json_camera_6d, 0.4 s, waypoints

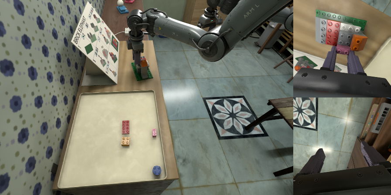R 342 -372 912, -2 61 79, -89 34 -29, 94. L -56 -204 805, -5 62 78, 29 76 -58, 30. Base. Camera 609, 3 -61 -79
{"right": {"position": [0.342, -0.372, 0.912], "rotation": [0.451, 0.711, -0.540, -0.892, 0.342, -0.295], "gripper": 0.094}, "left": {"position": [-0.056, -0.204, 0.805], "rotation": [0.956, -0.198, 0.218, 0.290, 0.761, -0.580], "gripper": 0.030}, "base": [0.000, 0.000, 0.000]}

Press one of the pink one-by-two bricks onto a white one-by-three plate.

{"right": {"position": [0.342, -0.372, 0.912], "rotation": [0.451, 0.711, -0.540, -0.892, 0.342, -0.295], "gripper": 0.094}, "left": {"position": [-0.054, -0.200, 0.810], "rotation": [0.956, -0.197, 0.219, 0.290, 0.761, -0.580], "gripper": 0.000}, "base": [0.000, 0.000, 0.000]}
